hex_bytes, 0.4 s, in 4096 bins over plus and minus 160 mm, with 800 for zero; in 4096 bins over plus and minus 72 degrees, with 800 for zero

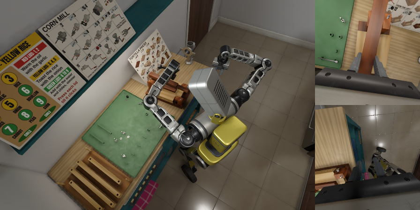R 357 1062 861, -1 100 0, 90 0 -43, 34. L -32 1051 804, -27 95 16, 54 1 84, 34. Base. Camera 1279, -8 87 49, 100 9 0

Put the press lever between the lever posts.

800800800800800800B12797994A4182582077BFFF800800800
